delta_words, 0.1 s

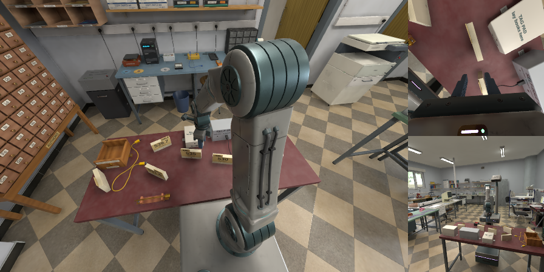R -9 554 442, 0 100 -1, 30 1 95, 39. Base. Head -9 49. Camera 731, 0 75 66, 100 0 0

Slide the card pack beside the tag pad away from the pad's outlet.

R left 43 down 13 away 15 ccw 8 tipleft 1 B500500500
